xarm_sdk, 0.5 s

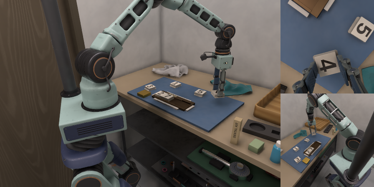R 607 58 93, 0 0 -100, 27 96 0, 46. Base. Camera -4 -683 531, 24 87 -44, 95 -30 -6
arm.set_servo_cartesian([606.7, 58.1, 93.2, 180.0, 0.2, 164.5])
arm.set_gripper_position(286)
base.move(0.0, 0.0, 0.0)

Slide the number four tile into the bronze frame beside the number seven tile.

arm.set_servo_cartesian([478.8, 93.5, 91.0, 180.1, -0.1, 125.8])
arm.set_gripper_position(213)
base.move(0.0, -0.1, 0.0)
